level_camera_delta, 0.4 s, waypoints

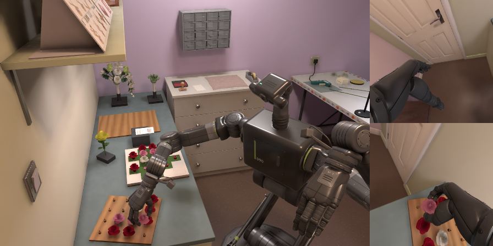R -190 874 821, 0 100 -1, -70 0 -72, 40, tips 15 19 124, 24 73 125, 6 74 125, -10 43 56, -22 42 50. L 302 554 521, 0 100 0, 74 0 67, 96, tips 15 12 123, 21 -106 124, 4 -106 125, -13 -107 122, -28 -104 102. Base. Camera 973, -1 48 88, 100 3 0

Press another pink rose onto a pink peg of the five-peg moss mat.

R487489604500492500485t501517497i499491499m500491498r500500500l500500501 L500500501 B500500500
